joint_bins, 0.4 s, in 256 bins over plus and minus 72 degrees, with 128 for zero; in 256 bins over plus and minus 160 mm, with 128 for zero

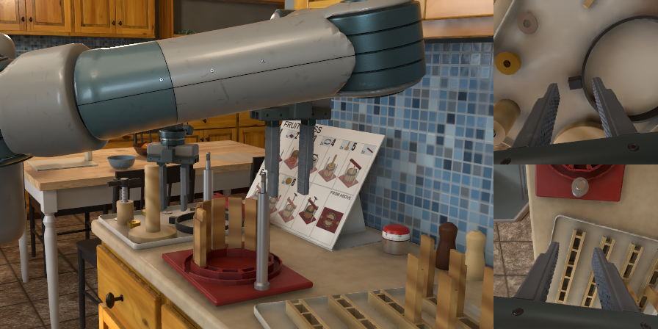R joints 103 39 -90 113 -77 93 -7, 539 -167 226, 0 1 -100, 99 -15 -1, 46. L joints 89 61 -99 97 88 -80 -99, 597 434 53, 0 0 -100, 70 -71 0, 46. Torso joints 774. Base. Camera -26 -955 443, 51 84 -18, 85 -52 1

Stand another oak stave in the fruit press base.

122 136 125 104 120 127 101 92 128 128 128 128 128 128 128 92 129 128 128 128
